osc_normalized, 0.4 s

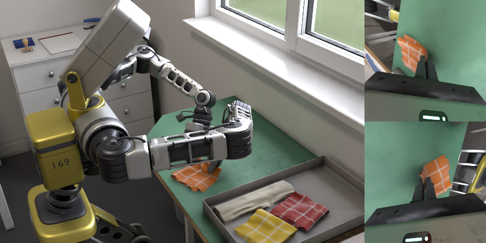R 394 -77 27, -52 -7 -85, -81 -26 52, 7. L 370 -1 27, -41 -39 -83, 81 26 -52, 5. Base. Camera -151 -1078 875, 35 79 -50, 90 -43 -5

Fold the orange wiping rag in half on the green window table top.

[0.041, 0.010, -0.027, 0.000, -0.006, 0.001, 0.92, 0.044, 0.016, -0.022, 0.003, -0.015, -0.001, 0.88, 0.000, 0.000, 0.000]
